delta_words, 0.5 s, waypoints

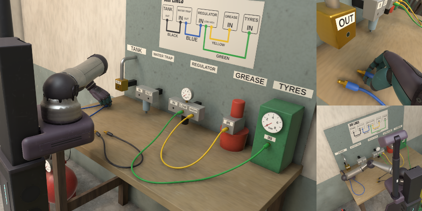R -256 670 1694, 23 91 35, 83 1 -56, 3, tips 16 34 123, 16 60 124, 6 45 62, -10 43 56, -22 42 51. Base. Camera 684, 2 36 93, 100 -6 0

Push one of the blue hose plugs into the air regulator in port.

R down 1 tipnear 1 open 7t500496500i500505500m500500500r500500500l500500500 B500500500
